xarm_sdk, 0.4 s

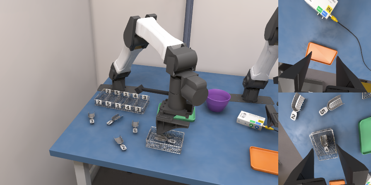R 404 -77 69, 1 -1 -100, -98 19 -1, 70. L 398 296 109, 0 -1 -100, 4 100 -1, 75. Camera 1067 -59 580, -86 -12 -50, -14 99 1
right.set_servo_cartesian([404.3, -76.5, 68.9, -179.3, -0.4, -100.8])
right.set_gripper_position(790)
left.set_servo_cartesian([397.6, 296.3, 108.7, -179.7, -0.3, 177.9])
left.set_gripper_position(850)

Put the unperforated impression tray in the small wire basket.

right.set_servo_cartesian([388.8, -88.1, 114.0, -179.2, -0.2, -100.8])
right.set_gripper_position(850)
